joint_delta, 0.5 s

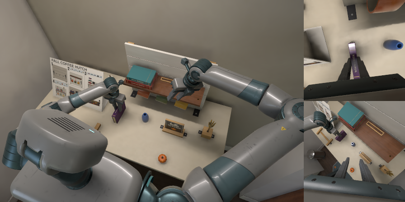R joints 106 42 -105 114 104 -60 34, 560 -108 411, 4 35 -93, 58 -77 -27, 40. L joints 36 35 -49 95 49 -95 41, 573 262 85, 0 1 -100, -1 -100 -1, 23. Torso joints 845. Base. Camera 13 -217 1200, 52 22 -83, 36 -93 -2

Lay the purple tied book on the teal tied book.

R467494484485470502387500 L508511509538506478516477 T499 B500500500
